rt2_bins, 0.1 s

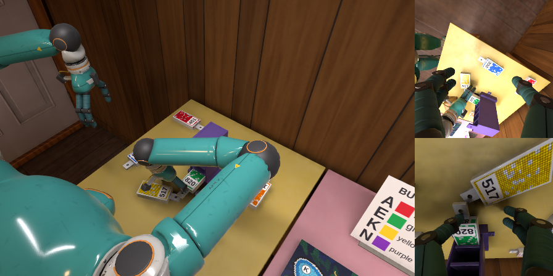R 405 -37 47, 31 -6 -95, 16 99 -1, 70, tips 0 -44 145, 12 43 147, -12 42 147. L 404 221 258, 3 -9 -100, 96 29 0, 102, tips 0 60 146, 12 -59 147, -12 -59 147. Base. Camera -21 -403 832, 61 34 -72, 49 -87 0

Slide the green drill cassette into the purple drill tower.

0 134 127 128 128 128 128 114 128 128 128 128 128 128 128 128 128 128 128 128 128 128 128 48 128 128 128 128 128 128 128 128 128 128 128 128
